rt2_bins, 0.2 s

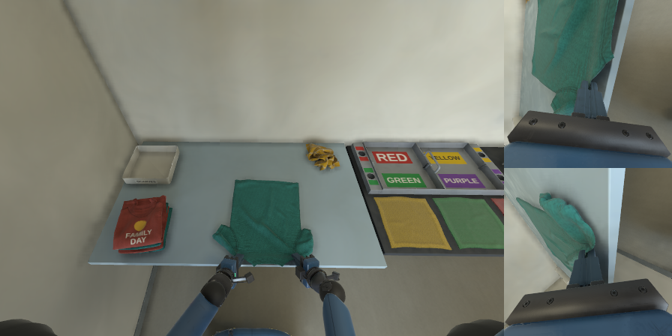R 420 -172 45, 70 31 -64, -67 -1 -74, 3. L 418 49 44, 71 -31 -64, -67 0 -74, 3. Base. Head 0 50. Camera 107 0 963, 64 0 -77, 0 -100 0

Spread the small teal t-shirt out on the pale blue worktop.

0 127 129 128 128 128 128 239 125 129 128 128 128 128 239 128 128 128 128 128
